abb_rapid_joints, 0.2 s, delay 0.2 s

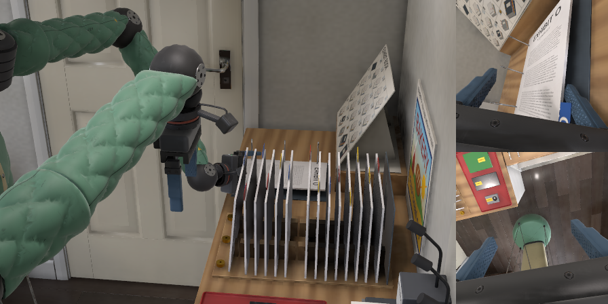R joints 98 48 -82 122 -79 98 -104, 625 -146 488, 0 0 -100, 0 -100 0, 110. L joints 72 73 -122 107 -12 -81 57, 654 673 71, 65 70 -28, 0 -37 -93, 100. Torso joints 816. Base. Camera 869 -1155 1081, -14 88 -46, 99 15 -2
T_ROB_R: MoveAbsJ [97.6,47.7,-82.5,122.3,-78.9,98.2,-104.2], vmax, fine, tool0;
T_ROB_R: g_MoveTo 110.0;
T_ROB_L: MoveAbsJ [72.1,73.4,-121.5,107.3,-11.8,-81.1,57.4], vmax, fine, tool0;
T_ROB_L: g_MoveTo 100.0;
Set_torso [815.8];
Set_base [0.0,0.0,0.0];

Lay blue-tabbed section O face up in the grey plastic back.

T_ROB_L: MoveAbsJ [71.7,79.0,-119.1,115.6,-7.3,-74.9,61.6], vmax, fine, tool0;
T_ROB_L: g_MoveTo 99.9;
Set_base [-0.1,0.0,0.0];
